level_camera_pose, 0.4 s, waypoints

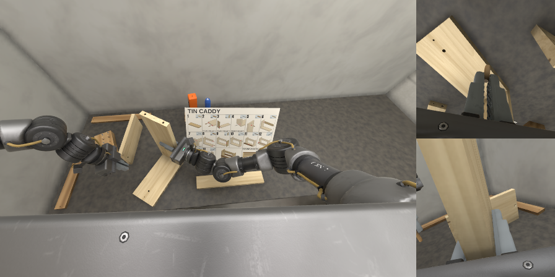R -194 582 343, -88 0 47, 47 0 88, 18. L -356 618 240, 24 97 7, -27 -1 96, 6. Base. Camera 764, 0 85 53, 100 0 0
R451646336412500547547500588018 L411654310524597507473499596006 B500500500

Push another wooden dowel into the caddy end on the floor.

R451646336412501547547501588000 L428668294525597504486500599000
